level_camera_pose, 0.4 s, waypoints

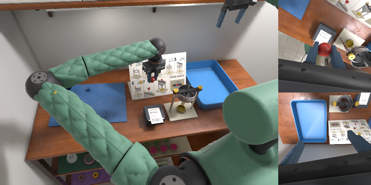R 455 405 831, 0 100 0, -91 0 -41, 110. L 100 683 703, 0 100 0, 89 0 45, 30. Base. Camera 1004, 3 75 66, 100 -4 0
R614601458500600500409500459110 L525671426500600500589500545030 B500500500

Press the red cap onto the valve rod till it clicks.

L562671428500600500589500545001
